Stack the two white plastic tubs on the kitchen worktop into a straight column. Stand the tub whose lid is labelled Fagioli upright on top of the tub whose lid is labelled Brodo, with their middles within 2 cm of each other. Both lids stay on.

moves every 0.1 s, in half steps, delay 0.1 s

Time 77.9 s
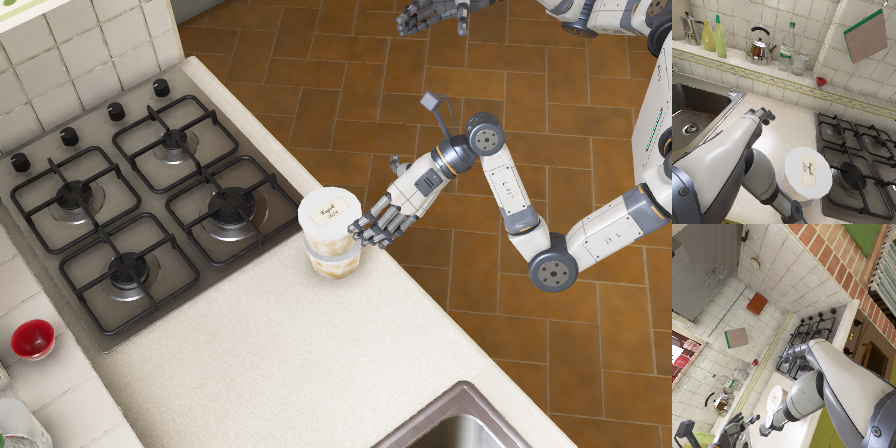C555 R532758544458505409410513542096t515488623i521606624m504606625r487607622l472604602e617803597 L502783466432566532543500590096t515536606i521371607m504370608r487369604l469375583e578805444

L508486497
hold
L500500500
hold
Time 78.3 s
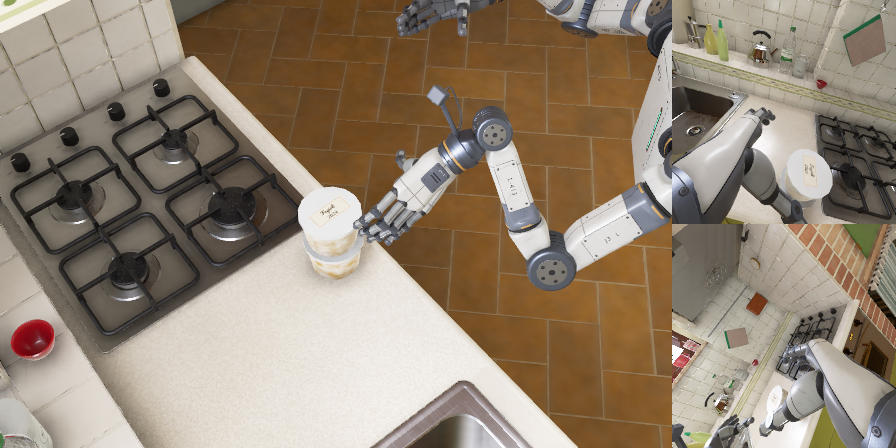C555 R532758544458505409410513542096t515488623i521606624m504606625r487607622l472604602e617803597 L504780466433566532543500590096t515536606i521371607m504370608r487369604l469375583e577803444

hold
hold
hold
hold
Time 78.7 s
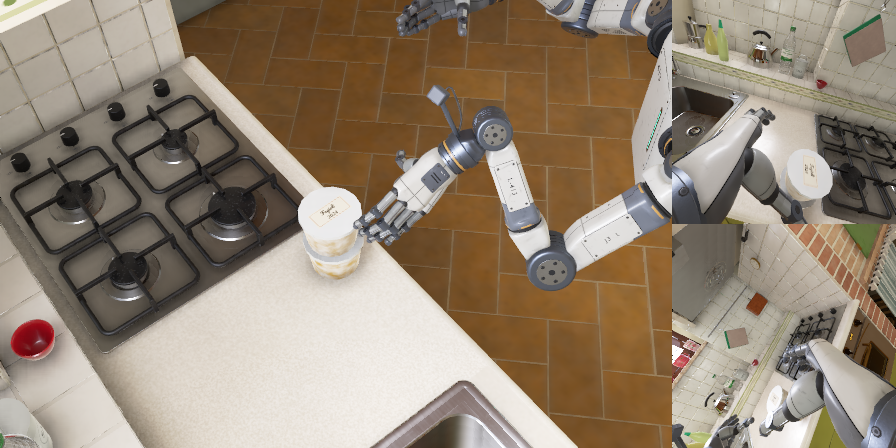C555 R532758544458505409410513542096t515488623i521606624m504606625r487607622l472604602e617803597 L504780466433566532543500590096t515536606i521371607m504370608r487369604l469375583e577803444

hold
hold
hold
hold
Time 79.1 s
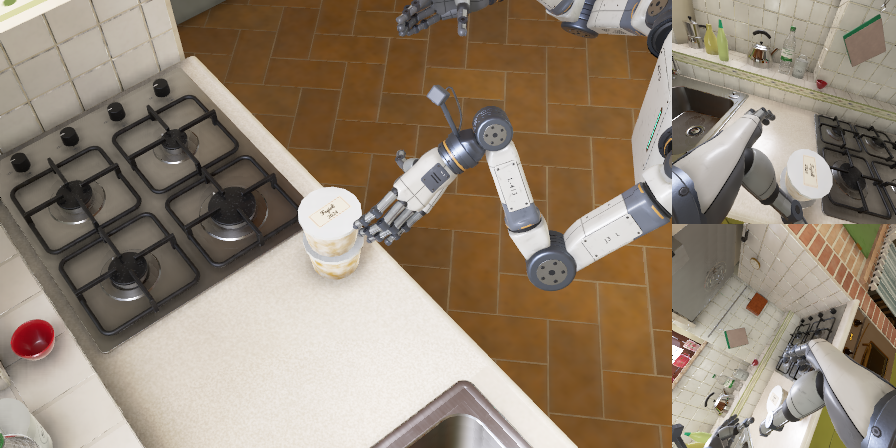C555 R532758544458505409410513542096t515488623i521606624m504606625r487607622l472604602e617803597 L504780466433566532543500590096t515536606i521371607m504370608r487369604l469375583e577803444

done
